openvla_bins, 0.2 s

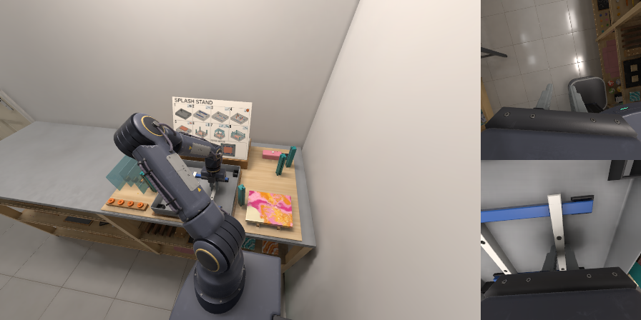R -130 146 814, -4 83 56, 99 11 -10, 15. L -445 567 114, -24 58 78, 43 -66 62, 32. Base. Head -80 47. Camera 731, 0 -68 -73

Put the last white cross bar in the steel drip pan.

127 130 130 128 128 128 1 128 128 128 128 128 128 74 128 128 128 128 128
